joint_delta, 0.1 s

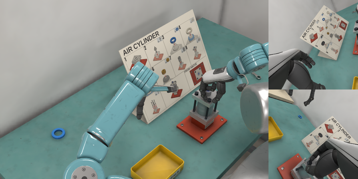R joints 145 39 -104 124 90 -62 59, 482 -81 169, -1 -1 -100, 88 48 -1, 7, tips 16 32 124, 16 63 125, 7 44 64. L joints 129 52 -77 113 88 -87 47, 526 190 231, 0 0 -100, -96 28 0, 63, tips 15 -8 125, 21 -86 126, 4 -86 126. Torso joints 152. Base. Camera -159 618 1005, 64 -40 -66, -52 -85 0

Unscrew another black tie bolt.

R564398465496487378840503t500498501i499501500m500500504 L503499502499502498500501t500500500i500500500m500501499 T498 B500500500
